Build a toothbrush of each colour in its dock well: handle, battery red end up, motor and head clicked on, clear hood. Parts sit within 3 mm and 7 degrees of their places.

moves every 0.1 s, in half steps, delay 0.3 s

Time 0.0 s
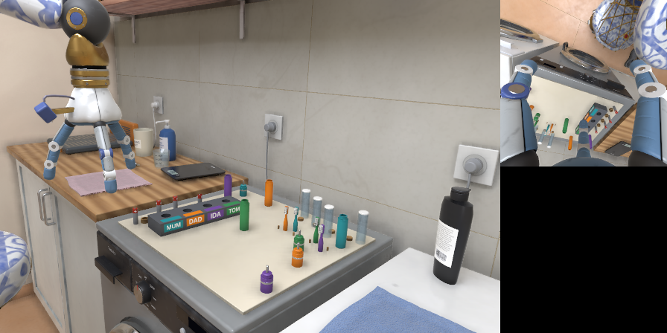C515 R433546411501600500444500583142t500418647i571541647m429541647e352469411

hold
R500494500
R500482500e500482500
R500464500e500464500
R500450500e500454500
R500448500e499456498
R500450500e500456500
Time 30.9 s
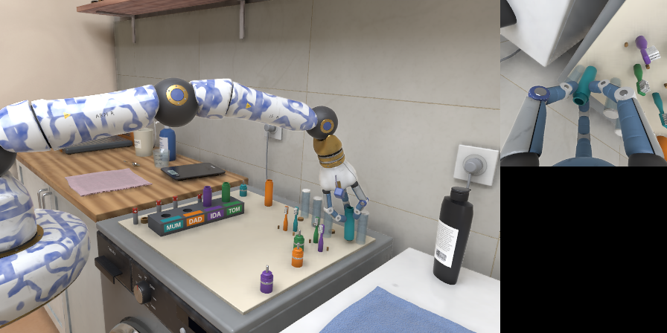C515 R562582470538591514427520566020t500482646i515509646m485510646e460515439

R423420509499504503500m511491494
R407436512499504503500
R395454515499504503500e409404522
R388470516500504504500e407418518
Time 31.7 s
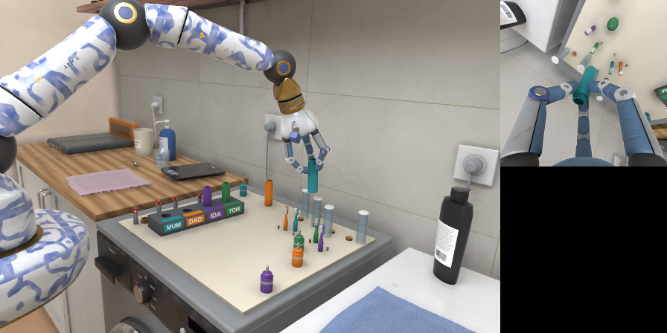C515 R532555475537592514430518569020t500482646i515509646m484509646e431476445

R386512515499504503500
R386516515499504503500
R386522515498506505500
R388524514e435478492
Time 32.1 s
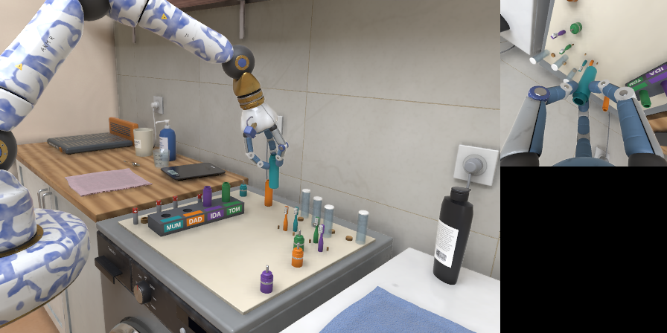C515 R509555478536592513432516571020t500482646i515509646m484509646e414465443

R390526515499504503500e438482493
R390528515499506503500e441484492
R392532514500506504500e448488491
R392534514500504504500e450492492
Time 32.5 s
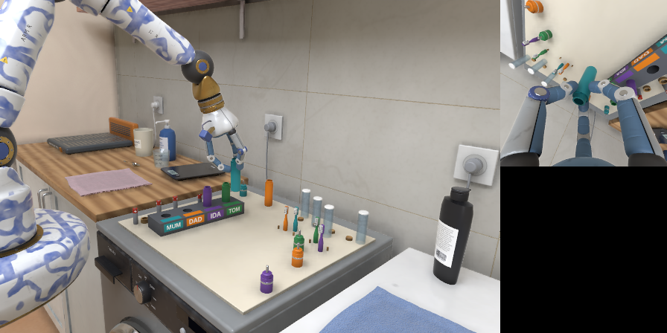C515 R482561481535593512434515574020t500482646i515509646m484509646e400460441

R396536512500504504500e450496496
R400538513499504503500e452500502
R415536510499504503500e461502507
R433534508i489491493e472504511
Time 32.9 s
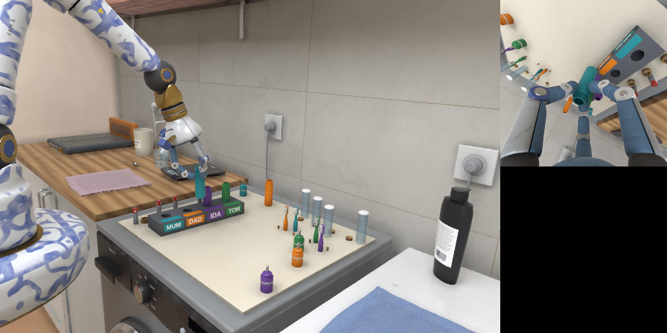C515 R462567484533594511436514576020t500482646i515509646m484509646e389458439

R462530504501502502500e484506514
R483526501
R496516500
hold
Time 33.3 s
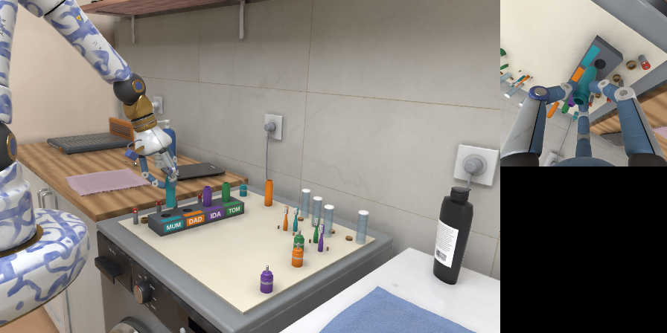C515 R446575486533594510438513577020t500482646i515508646m484509646e382459441

hold
hold
hold
hold
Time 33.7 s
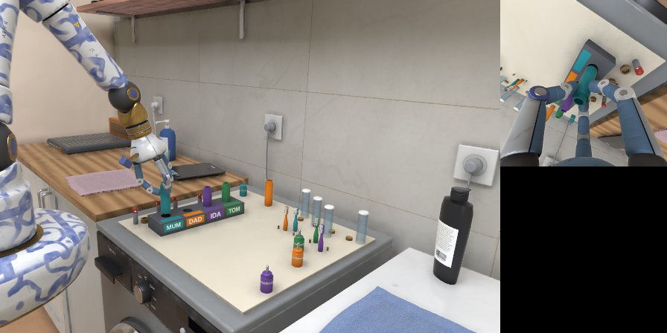C515 R445577486532594510438513578020t500482646i515508646m484509646e382460443

R498502501
R499506503
R500510504498500501500
R500510504
R499510503
R500510500m511490494
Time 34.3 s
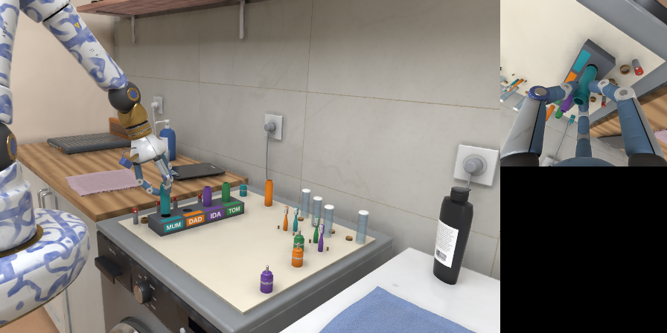C515 R445578487532594510438513578020t500482646i515508646m484509646e383461444

R499512498
R499512498
R500512500
R500512500
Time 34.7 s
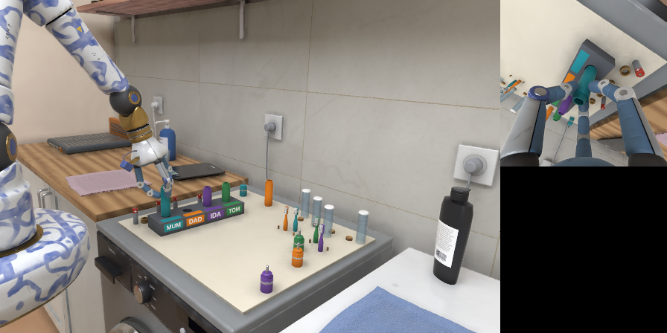C515 R445581487532594510438513578020t500482646i515508646m484509646e383462446

R500510500
R500510500
R500512500
R500512500
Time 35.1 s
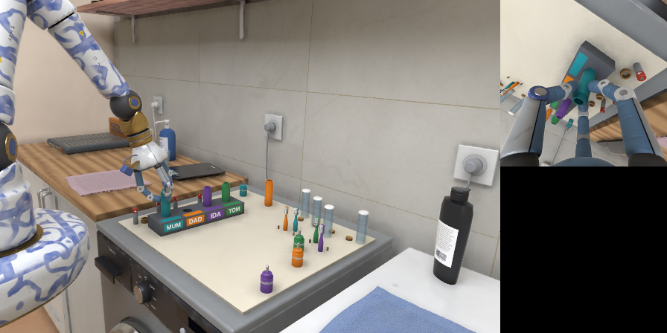C515 R445583487532594509438513578020t500481646i515508646m484508646e384463448

R500510500
R500510500
R500512500
R500510500
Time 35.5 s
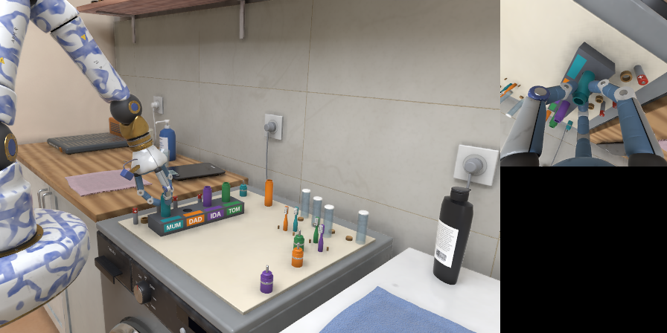C515 R445586487532594509438513578020t500481646i515508646m484508646e385464450

R500498500
Rt500511495i490492494
hold
hold
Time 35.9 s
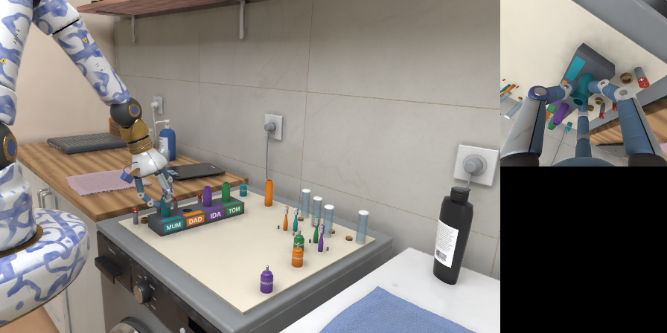C515 R445587487532594510438513578020t500481646i514508646m484508646e385464450

hold
hold
Rt500508497i493494497m508494496
Rt500502499i498498499m503498499
Rt500499500i501500500m499500500
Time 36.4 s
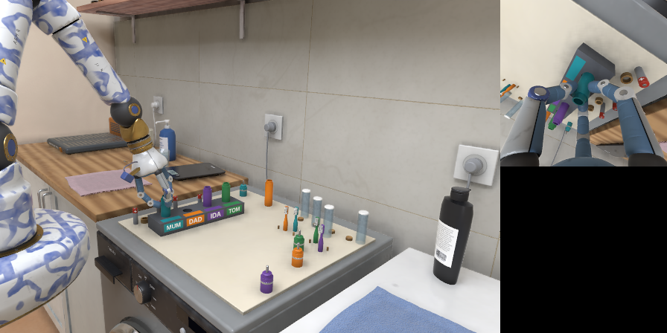C515 R445587487532594509438513578020t500481646i515508646m484508646e385464450

Rt500499500i501501500m499500500
Rt500498500i501501500m498501500
Rt500498500i502501500m498501500
Rt500494500i506503500m494504500
Rt500493500i508505500m493505500
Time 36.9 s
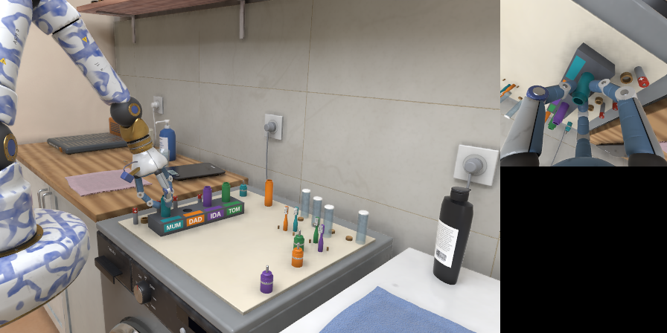C515 R445587487532594510438513578024t500479647i516509646m482509647e385464450

hold
Rt500497500
hold
Ri501501500
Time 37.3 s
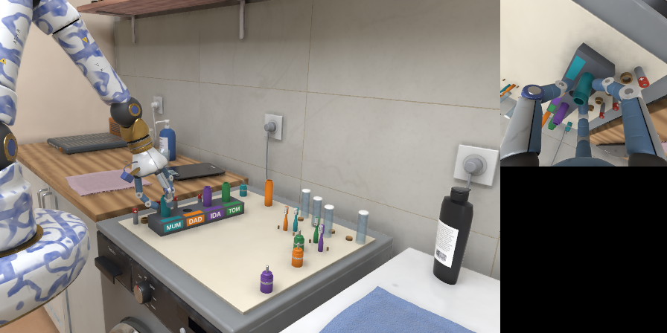C515 R445587487532594510438513578039t500472647i523513646m476513647e385464450

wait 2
R500484500
R500466500
R500450500
R505448502499500498500
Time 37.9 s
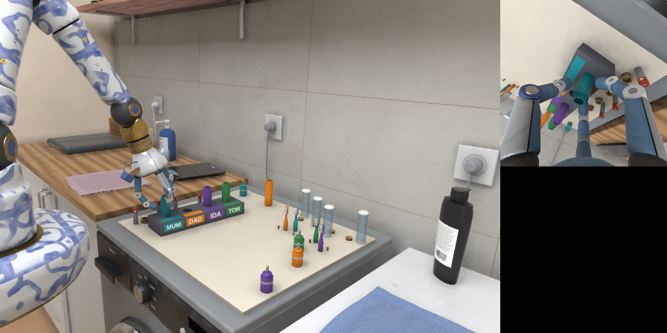C515 R445586487532594509438513578042t500471647i525515647m475514647e385464449

R525454515502502499500
R547464531
R572476546504504500500
R585484556506506499500
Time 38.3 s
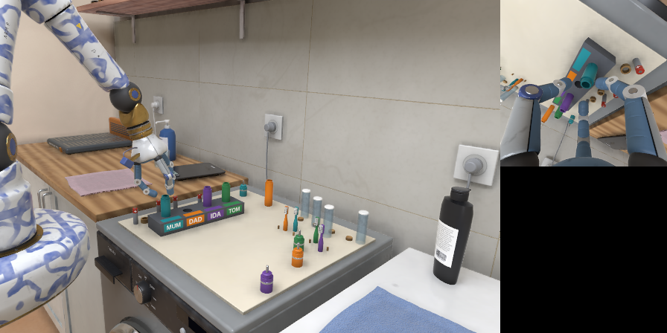C515 R447576488532594510439513578042t500471647i525515647m475514647e383460443

R593488559506506499500e545532550
R594492561506506499500
R594496562508506498500
R595500560508506498500
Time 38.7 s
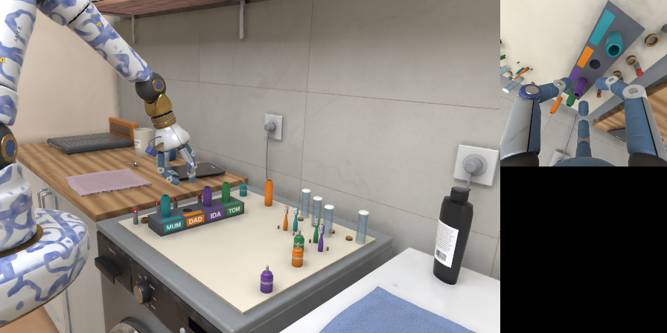C515 R463571499532594512441510580042t500471647i525515647m475514647e392465451

R595502560508506498500
R594502561508504498500
R594504562510504498500
R594506561510506498500e565572536
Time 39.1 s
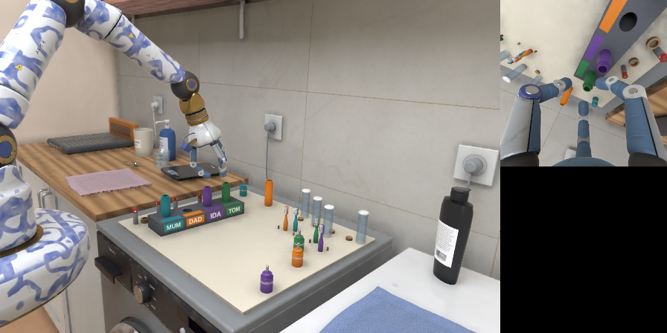C515 R483571511533593514445507583042t500471647i525515647m475514647e404474460

R594510561508506498500
R591512560508506498500
R581514551508504498500
R565516541508504498500
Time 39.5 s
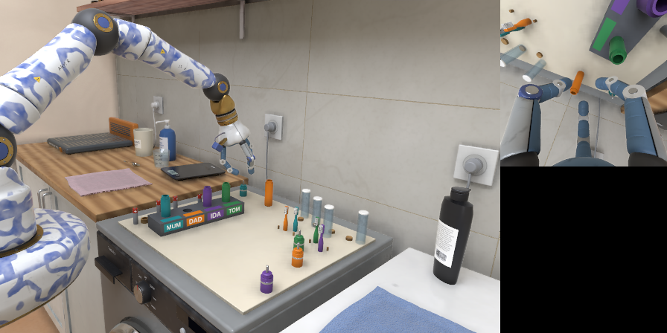C515 R502572524534592517448503586042t500471647i525515647m475514647e418489468

R541518527
R522520514
R507514506
hold
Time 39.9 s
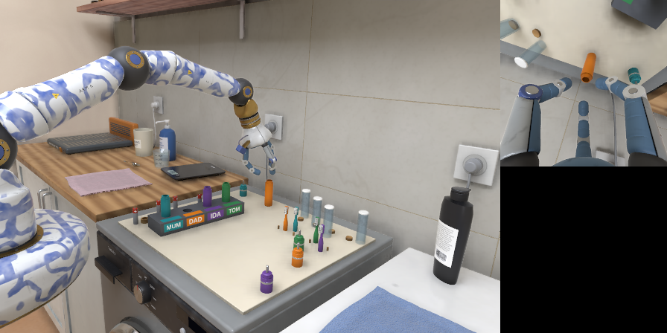C515 R516575533535592519451500587042t500471647i525515647m475514647e432506470

hold
hold
R498518501
R499538503
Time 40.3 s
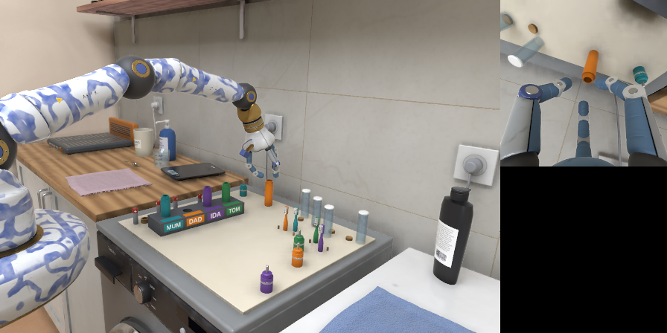C515 R517577533535591520451500587042t500471647i525515647m475514647e432508470

R501546502
R500540500
R499532498
R499524498
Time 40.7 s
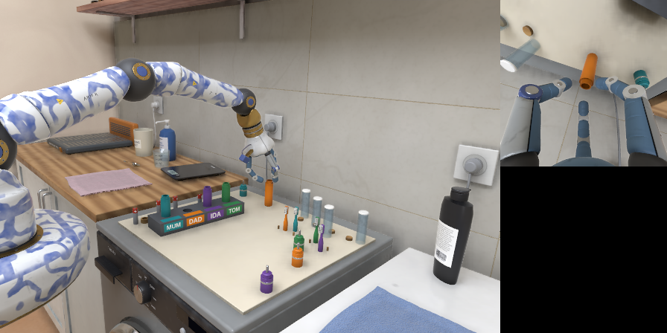C515 R517583534535591520451500587042t500471647i525515647m475514647e433510470

R500512500
hold
hold
Rt500503500i498499500m503499500
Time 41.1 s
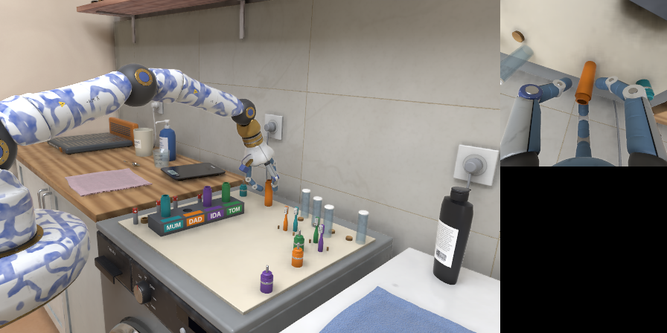C515 R517588534535591520451500587042t500471647i525515647m475514647e433512471

Rt500505500i496497500m504498500
Rt500505500m504498500
Rt500505500i496497500m504497500
Rt500505500i496498500m504497500
Rt500505500i496498500m504497500
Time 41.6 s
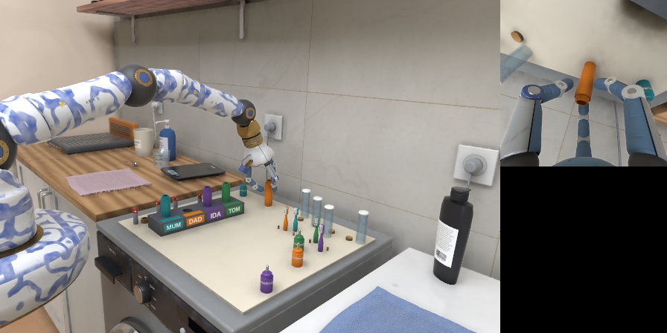C515 R517588534535591520451500587034t500476647i522512647m478513647e433512471

Rt500505500i496498500m505498500
Rt500505500i496498500m505498500
Rt500501500i499500500m505498500
Rt500503499i496497498m504497498
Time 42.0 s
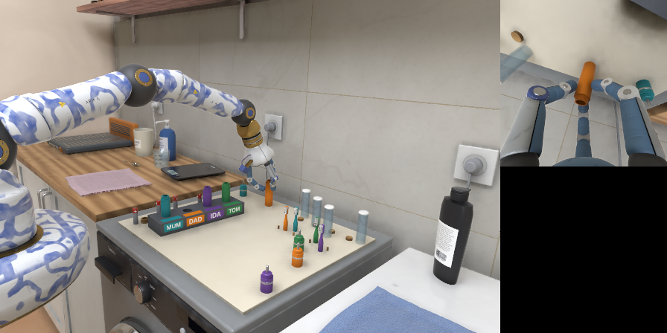C515 R517588534535591520451500587025t500481647i518511647m482510647e433512471

Rt500507496i490494495m509494495
Rt500511494i486491492m513492492
Ri486492493
Rt500511495
hold
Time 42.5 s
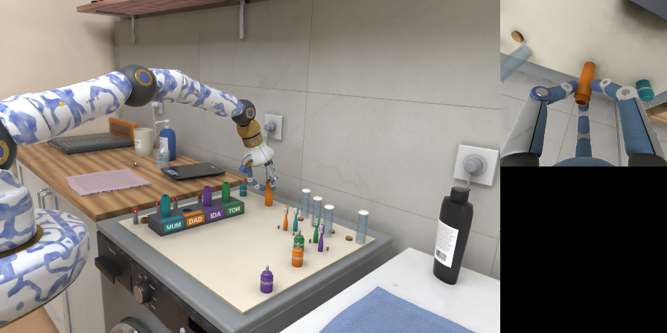C515 R517588534535591520451500587020t500482646i517510646m485509646e433512471

hold
R500482500
R499460498
R487434491
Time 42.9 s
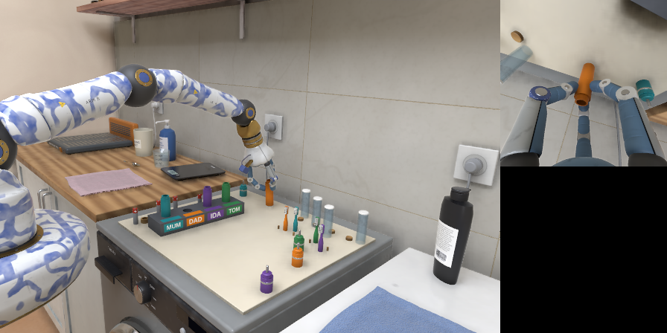C515 R517588534535591520451500587020t500483646i516510646m485509646e433513471

R471420480
R449416470498500501500e442408489
R433424458497500503500e431402483
R420436451i487492493m510492494
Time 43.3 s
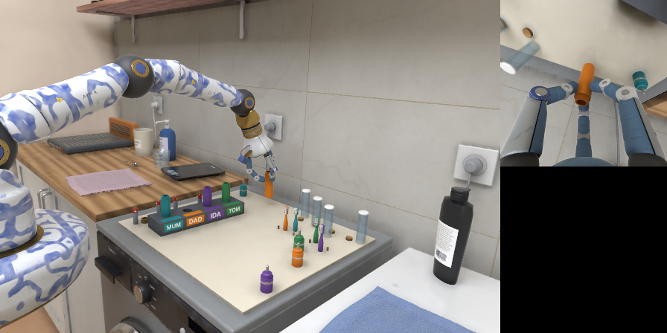C515 R514576532535591520451500587020t500483646i516510646m485509646e429503469

R414448447497500503500
R408458443497500503500
R405468442495500504500
R405478440495500504500
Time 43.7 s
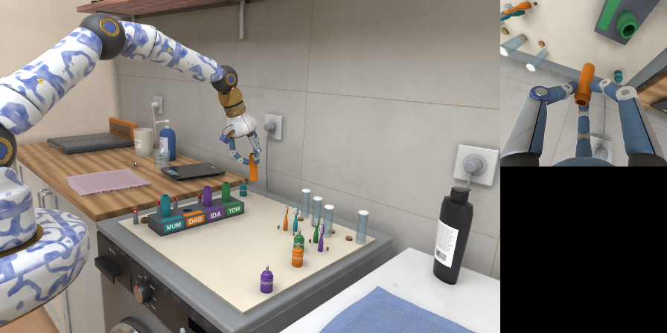C515 R499563522534592520451499587020t500483646i516510646m485509646e414482464

R405490440496500506500
R405504440e441452448
R406520439497500503500e445462452
R416542446497500503500i488491493
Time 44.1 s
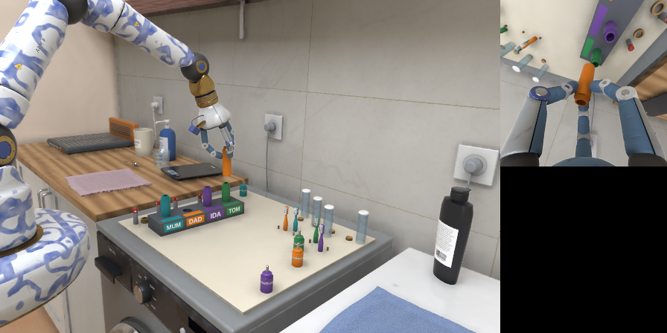C515 R479558510532593519451499587020t500482646i516510646m485509646e401467452

R429560455497500503500
R454568471
R473564484497500503500
R490550493
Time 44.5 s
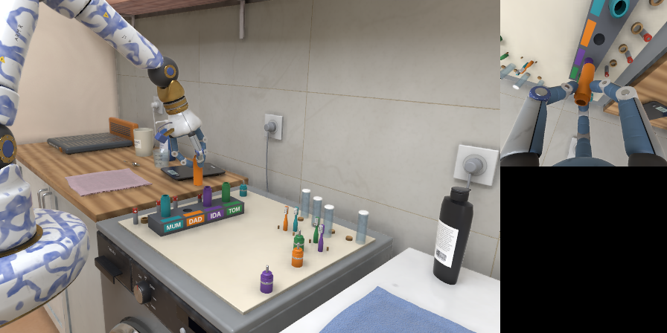C515 R462566499530594519451499587020t500482646i516509646m485508646e392461445

R497536497
R499518498500500500500
hold
hold
